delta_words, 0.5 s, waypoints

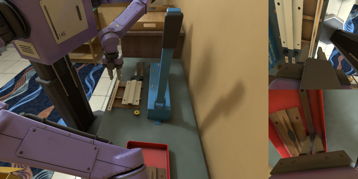R -28 508 98, 0 100 0, -99 0 13, 15. L -119 450 598, 0 100 0, -99 0 13, 32. Base. Camera 524, -3 67 74, 100 4 0

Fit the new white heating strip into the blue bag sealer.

R right 0 tipaway 0 close 15 L right 2 down 39 near 15 tipaway 0 B500500500
